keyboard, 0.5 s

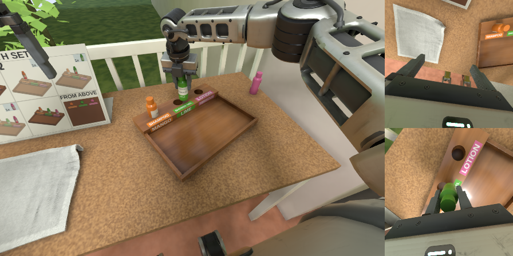R -35 317 506, 5 98 20, 98 -1 -20, 36. L -318 134 244, 0 100 0, 95 0 32, 110. Base. Head -19 48. Camera 435, 0 74 67, 100 0 0

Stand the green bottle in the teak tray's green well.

R> a6 r1 w1 x2
